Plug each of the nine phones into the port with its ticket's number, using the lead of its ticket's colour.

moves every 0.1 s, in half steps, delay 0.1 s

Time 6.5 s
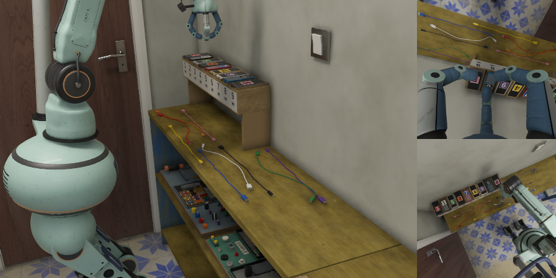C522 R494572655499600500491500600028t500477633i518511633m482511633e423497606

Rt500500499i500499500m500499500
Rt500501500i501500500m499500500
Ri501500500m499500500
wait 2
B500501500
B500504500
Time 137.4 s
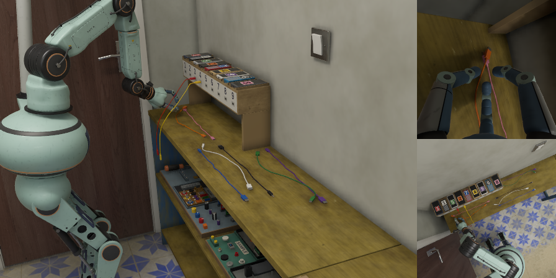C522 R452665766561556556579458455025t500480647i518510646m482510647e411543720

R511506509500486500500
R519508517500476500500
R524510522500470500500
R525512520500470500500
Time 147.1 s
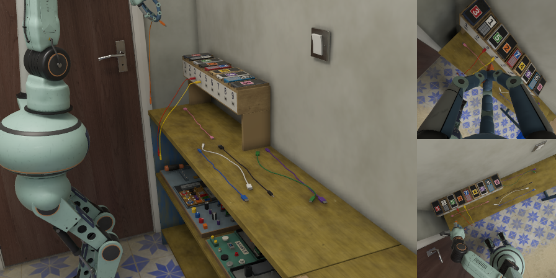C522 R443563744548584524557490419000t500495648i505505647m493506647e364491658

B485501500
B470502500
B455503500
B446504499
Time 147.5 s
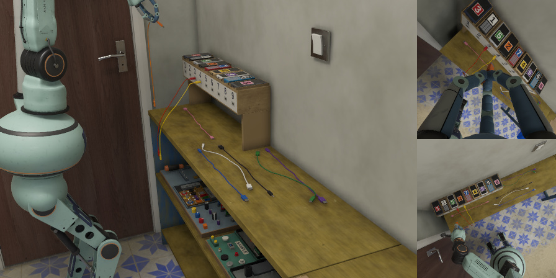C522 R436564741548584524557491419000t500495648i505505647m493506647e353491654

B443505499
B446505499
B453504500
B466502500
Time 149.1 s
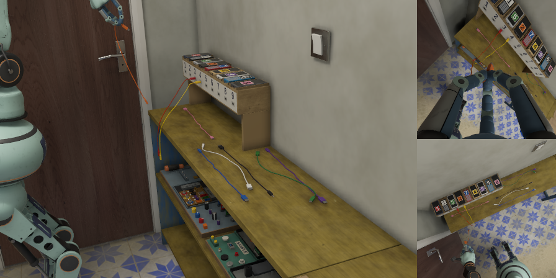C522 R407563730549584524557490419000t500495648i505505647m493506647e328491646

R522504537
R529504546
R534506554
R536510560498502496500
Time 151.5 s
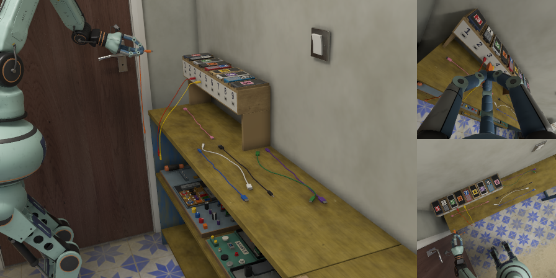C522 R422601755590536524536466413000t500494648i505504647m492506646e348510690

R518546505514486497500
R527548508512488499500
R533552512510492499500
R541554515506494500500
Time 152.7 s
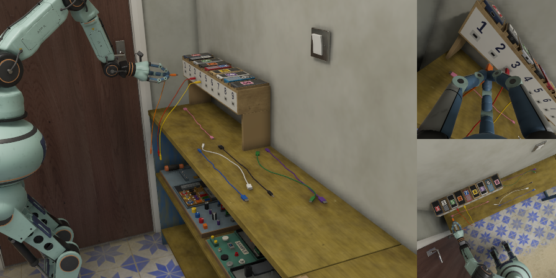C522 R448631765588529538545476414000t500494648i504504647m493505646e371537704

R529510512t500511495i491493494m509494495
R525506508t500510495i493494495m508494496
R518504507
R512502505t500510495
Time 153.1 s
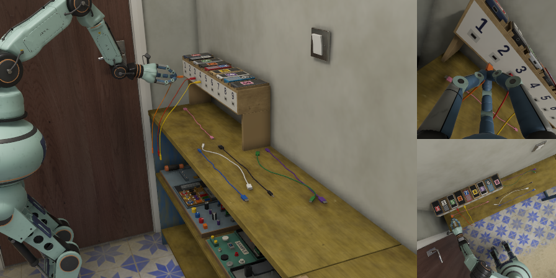C522 R454633767588529538545476414000t500494648i505504647m492505647e373540705

R506500504
R504500502
R502500500
hold
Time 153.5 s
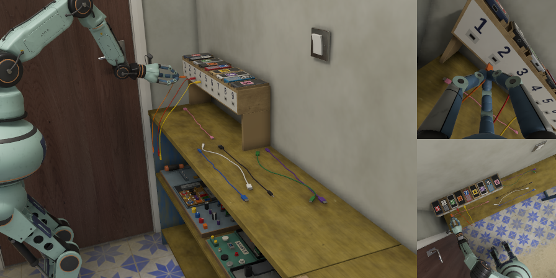C522 R456633768588529538546476414000t500494648i505504647m492505647e374541705

hold
hold
hold
R502498500502500498500
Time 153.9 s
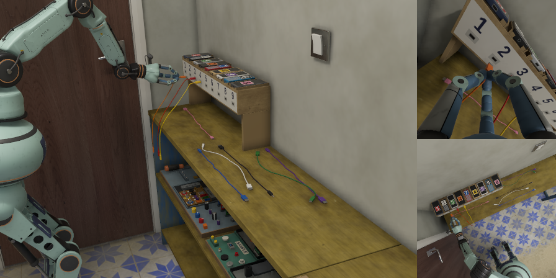C522 R456633768588529538546476414000t500494648i505504647m492505647e374541705

R504496502504498496500
R506496504504498494500
R508496503504498494500
R508496501504500494500
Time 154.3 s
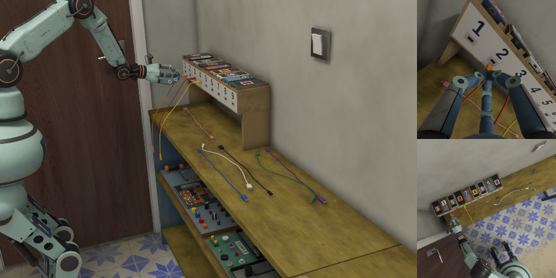C522 R457632769588525540546477414000t500494648i505504647m492505647e375542705

R508498499504500494500
R506500500
R506502500
R506502500
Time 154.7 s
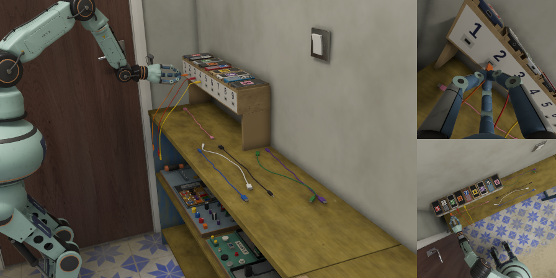C522 R458632769589522540545477414000t500494648i505504647m492505647e375544705

R506502502
R506502502
R506502502
R506500502
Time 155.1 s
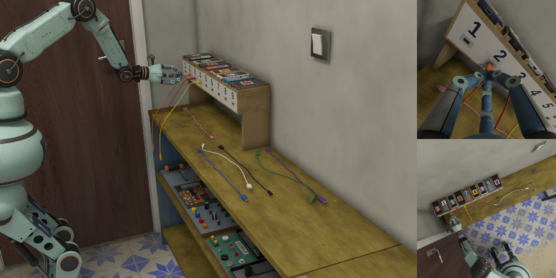C522 R460632769589522540545477414000t500494648i505504647m492505647e376545705

R508500503
R508500503i491494495m509494495
R510500503t500512493i490493493m511493493
R510498505t500513493i488492492m512492493
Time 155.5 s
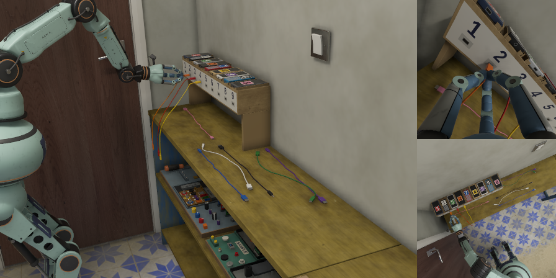C522 R461632769589522540545477414000t500494648i504504647m493505647e376545705

R512498505t500515492i487491491m514491492
R512500505t500516491i485490489m515490490
R512500505t500517490i484489488m517489489
R512500505
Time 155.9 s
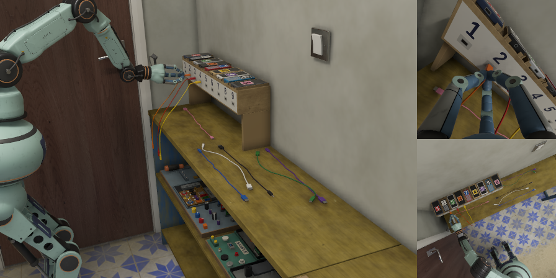C522 R462632770589522540545477414000t500494648i504504647m493505646e377546705

R514500505
R514500505
R514500505t500513493i489492492m512492493
Rt500509496i493495496m507495497
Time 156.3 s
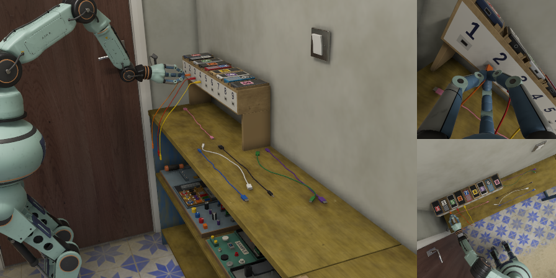C522 R462632770589522540545477414000t500494648i504503646m493505646e377546705

Rm507495496
hold
hold
hold
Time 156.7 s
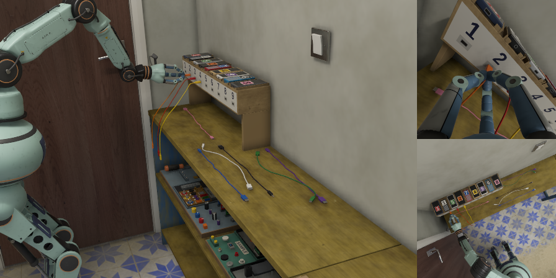C522 R462632770589522540545477414000t500494648i504504646m493505646e377546705

R508502501t500507496i495496497m506496497
R502502500t500499498i502500499m500499499
R502502500t500490499i510505500m493503500
R502500500t500487499i513507501m490505501
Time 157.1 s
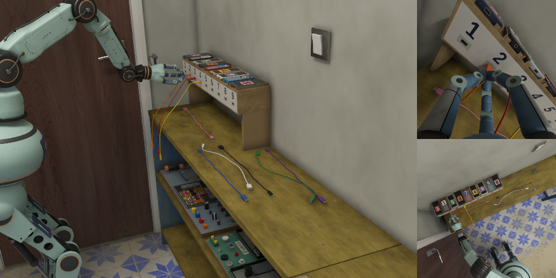C522 R462632770589522540545477414003t500491647i506504645m491505646e377546705

Rt500488499i512506501m491506501
R496496498t500494500i507503501m495503501
R487486493i503501500m498501500
R481474485
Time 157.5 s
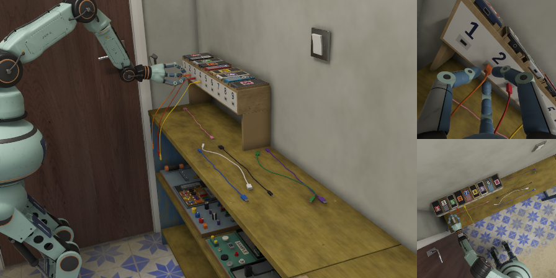C522 R461631769589522540545477414024t500480647i517510646m483510647e376544704

R470466478
R460456473
R450444473
R446434478
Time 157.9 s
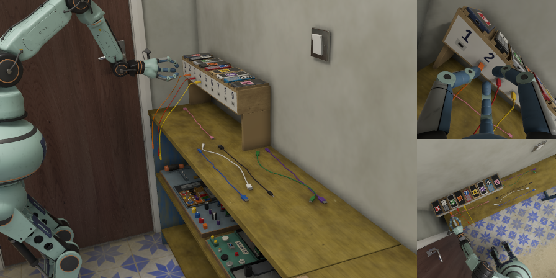C522 R453621764589522541545477414025t500480647i518510646m483510647e371533700

R451432481
R461438485
R479462491
hold
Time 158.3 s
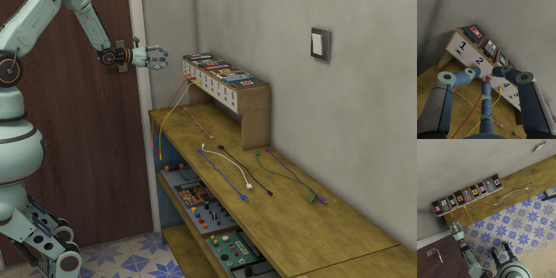C522 R444609761589522541545477414025t500480647i518510646m483510647e364521695

hold
hold
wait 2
Rt500497501i502502501m497502501
R500500500t500483505i515509505m485509505
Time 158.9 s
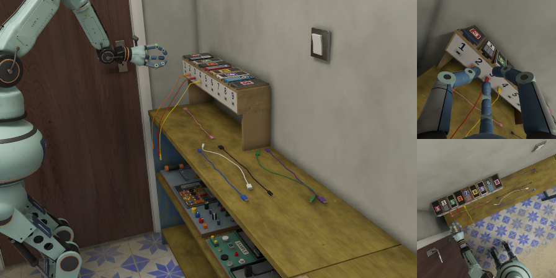C522 R445609761589522540545477414025t500479647i518510646m482510647e364521695

Rt500461505i534520505m466520505
Rt500450500i544525500m455526500
Rt500458495i538522495m462522495
hold
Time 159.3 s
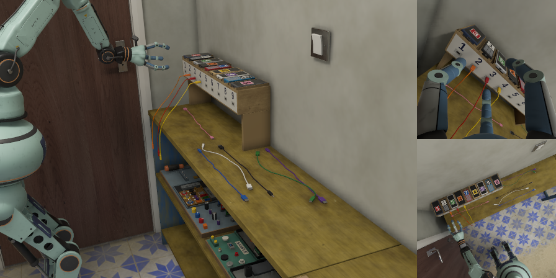C522 R445609761589522540545477414113t500434651i555532651m444532652e364521695

Rt500490496
hold
hold
Rt500501500i499500500m500500499
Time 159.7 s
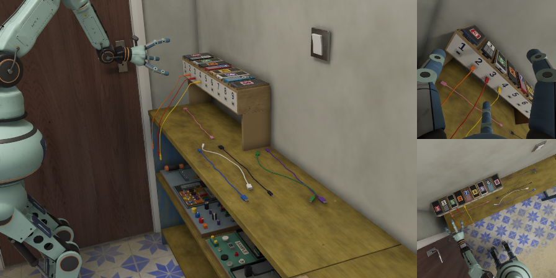C522 R445609761589522540545477414142t500418646i570540647m430540647e364521695

Rt500515501i489494500m510494500
Rt500514501
Rt500511500i491494500m510495500
Rt500505499i491494499m509495499
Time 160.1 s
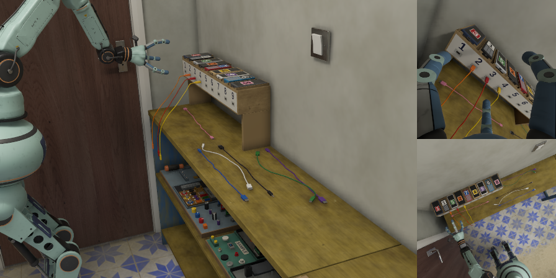C522 R445609761589522540545477414123t500431647i560535647m439535647e364521695

Rt500504500i490494500m509495500
Rt500504500i490494500m509494500
Rt500506500i489494500m510494500
Rt500508500i490494500m510494500
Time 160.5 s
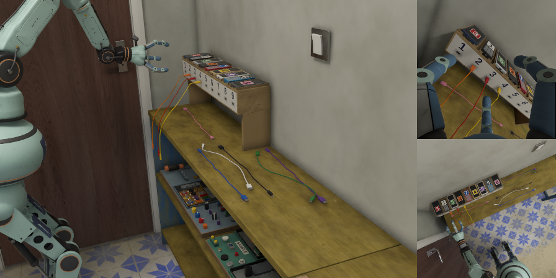C522 R445609761589522540545477414102t500437647i549528647m450529647e364521695

Rt500509500i490494498m510494500
Rt500509500i489494494m510494496
Rt500508500i490494490m510494492
Rt500508500i489494489m512494487
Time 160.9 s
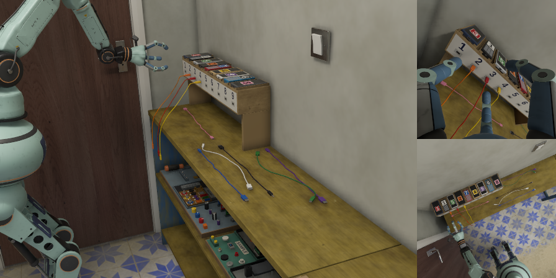C522 R445609761589522540545477414074t500448647i535520643m463521645e364521695

Rt500511495i490495492m510494490
Rt500512491i491495496m509495494
Rt500512488i492495498m509495498
Rt500512490i495497499m505497499
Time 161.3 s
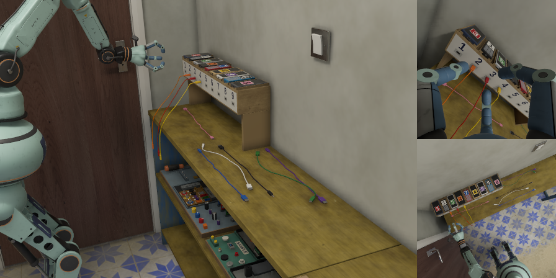C522 R445609761589522540545477414046t500462640i523513633m476514633e364521695

Rt500509495i496497500m505497500
Rt500507498
Rt500505500i498499500
Rt500505500
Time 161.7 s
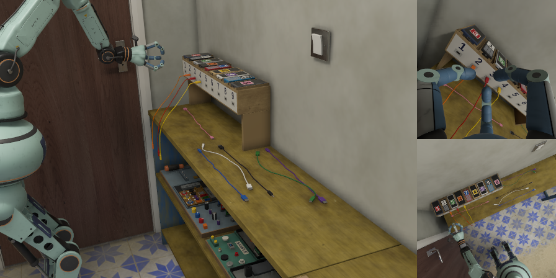C522 R445609761589522540545477414030t500474633i518510633m482511633e364521695

Rt500506500
Rt500503498i497499498m503498498
Rt500504498i494497497m506497497
Rt500501500i501500500m501500500
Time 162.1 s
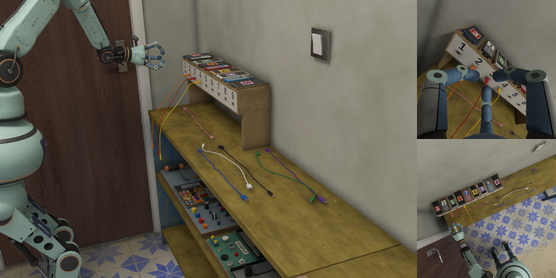C522 R445609761589522540545477414023t500479632i516509632m483509632e364521695

Ri502501501m498501501
hold
hold
R500488500
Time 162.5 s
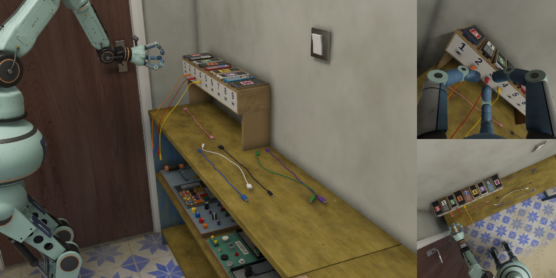C522 R445609761589522540545477414023t500480632i517510632m483510632e364521695

R500470500
R500456500
R500452498
R498466500
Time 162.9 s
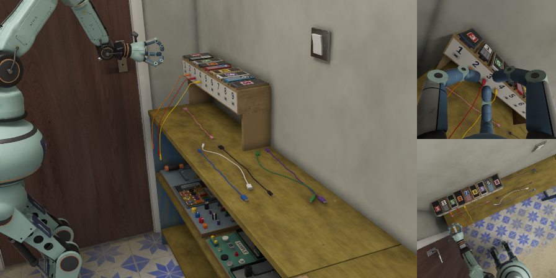C522 R445602761589522540545477414023t500480632i517510632m483510632e361517691

R500486500
hold
hold
hold
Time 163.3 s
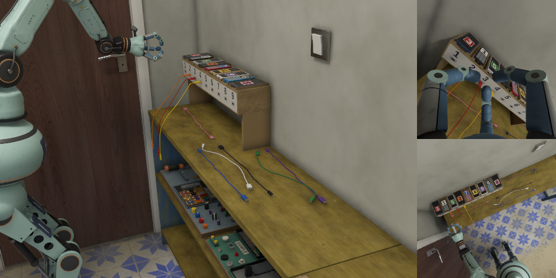C522 R445599761589522540545477414023t500480632i517510632m483510632e360516690

B501499500
B502496500
B503492500
B505488500
B507484500
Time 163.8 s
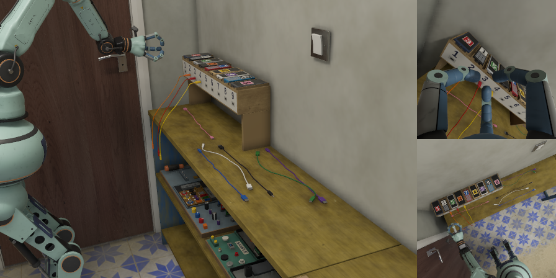C522 R446599759589522540545477414023t500480632i517510632m483510632e363516688

B508480500
B509477500
B510474500
B511471500
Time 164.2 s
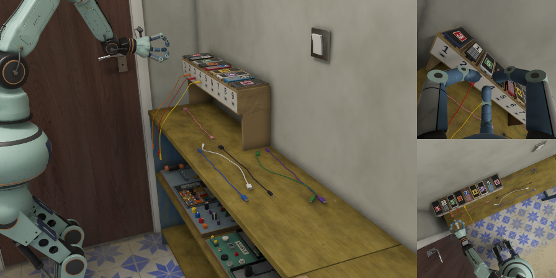C522 R454599753589522540545477414023t500480632i517510632m483510632e370516681

B513468499
B514466499
B514465500
B515463500
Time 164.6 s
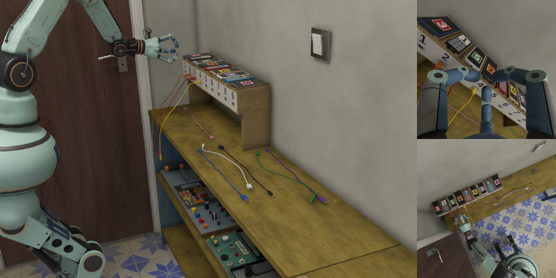C522 R465599742589522540545477414023t500480632i517510632m483510632e382516670

B515462500
B516461500
B516461500
B515461499
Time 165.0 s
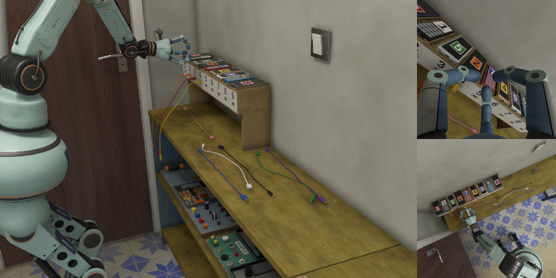C522 R478599730589522540545477414023t500480632i517510632m483510632e395516658

B515463499
B515464500
B514466500
B513467500
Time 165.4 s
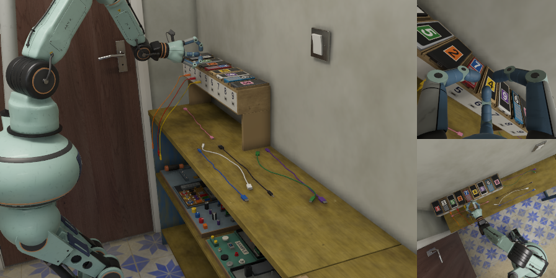C522 R491599718589522540545477414023t500480632i517510632m483510632e408516647

B512469500
B511472500
B510475500
B509478500
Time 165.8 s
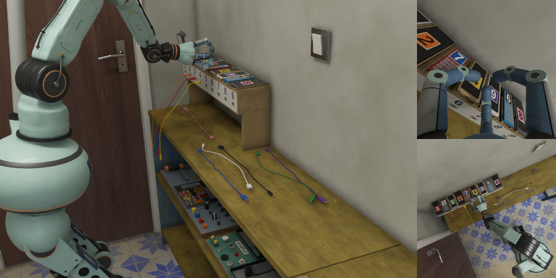C522 R501599708589522540545477414023t500480632i517510632m483510632e417516637

B507482499
B506486499
B504489500
R498500502 B503493500
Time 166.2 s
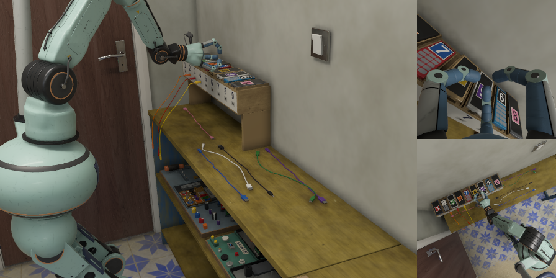C522 R507599703589522540545477414023t500480632i517510632m483510632e423516632

hold
hold
hold
hold
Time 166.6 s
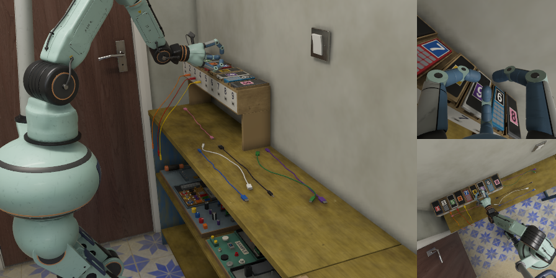C522 R508599702589522540545477414023t500480632i517510632m483510632e423516632

hold
hold
hold
R490498497
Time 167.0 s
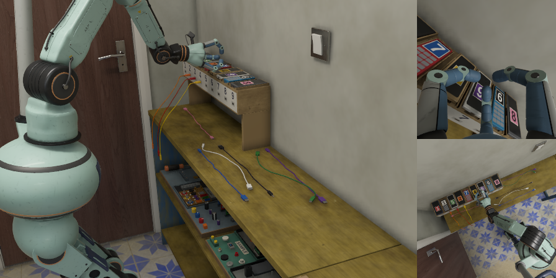C522 R508599702589522540545477414023t500480632i517510632m483510632e423516632

R477496491
R461492485
R447488479
R428486473
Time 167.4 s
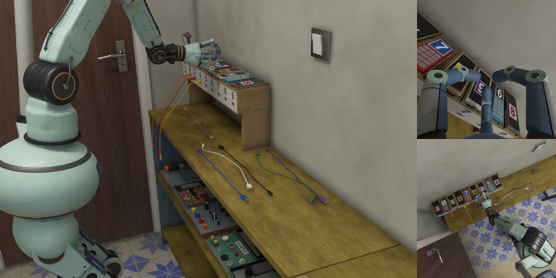C522 R502598700589522540545477414023t500480632i517510632m483510632e419512630

R414484468
R407484464
R411486460500504502500
R427492455500508504500
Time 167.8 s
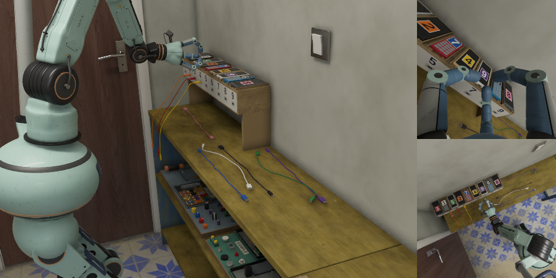C522 R483594692589522540545477414024t500480632i517510632m483510632e410505624

R449502449501512508500
R472514442503518512500
R492522434503524514500
R511530429503528516500
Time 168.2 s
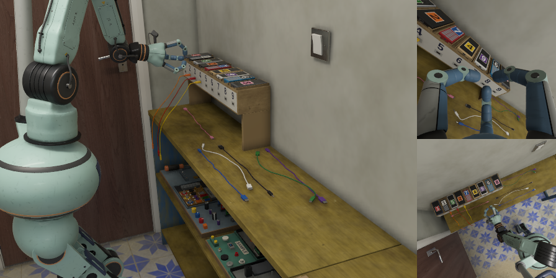C522 R473596680591528531537481409024t500480632i517510632m483510632e405501620

R525536426503532518500
R531538426503534518500
R531538424503534520500
R531538424503532520500
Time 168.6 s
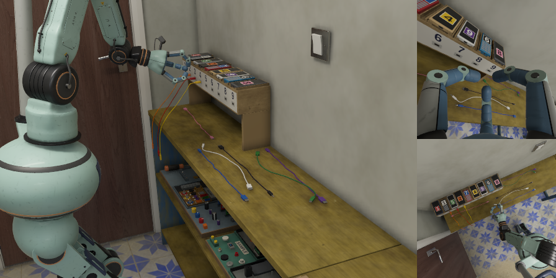C522 R478604664592539511517487402024t500480632i517510632m483510632e408502619

R531538424503532520500
R531538424503532520500
R531538424503534520500
R531538422501534518500
